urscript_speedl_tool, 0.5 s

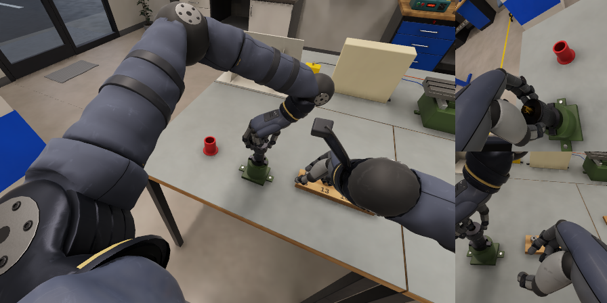R 181 390 295, -39 86 31, 69 5 73, 19, tips 15 23 124, 15 70 125, 7 43 74, -10 40 66, -21 39 60. L 99 445 448, 0 100 0, 100 0 -6, 35, tips 15 -20 124, 24 -70 125, 6 -71 126, -10 -43 56, -22 -42 51. Base. Camera 1453, 0 73 68, 100 0 0

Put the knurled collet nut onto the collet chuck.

speedl(in_tool([0.000, 0.000, 0.000, 0.00, 0.00, 0.00]), a=5) # right
rq_move(205) # right
set_thumb([0.000, 0.000, 0.000]) # right
set_index([0.000, 0.000, 0.000]) # right
set_middle([0.000, 0.000, 0.000]) # right
set_ring([0.000, 0.000, 0.000]) # right
set_little([0.000, 0.000, 0.000]) # right
speedl(in_tool([0.001, 0.000, 0.005, 0.00, 0.00, 0.31]), a=5) # left
rq_move(200) # left
set_thumb([0.000, 0.000, 0.000]) # left
set_index([0.000, 0.000, 0.000]) # left
set_middle([0.000, 0.000, 0.000]) # left
set_ring([0.000, 0.000, 0.000]) # left
set_little([0.000, 0.000, 0.000]) # left
set_base([0.000, 0.000, 0.000])
